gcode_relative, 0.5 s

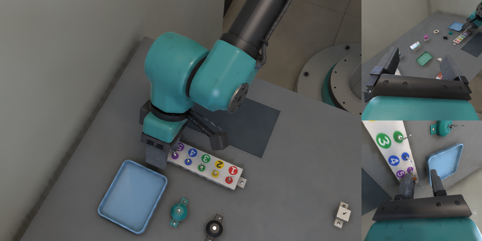R 917 -16 40, 42 26 -87, 73 46 50, 39. L 560 336 293, 97 -7 -25, -17 -89 -42, 94. Camera 968 188 656, -17 -35 -92, -83 55 -6

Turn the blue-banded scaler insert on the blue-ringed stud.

T1 G91 G1 X-29.9 Y49.6 Z0.4 A0.3 B0.1 C-0.3 S35.7
T2 G91 G1 X-1.2 Y0.2 Z0.2
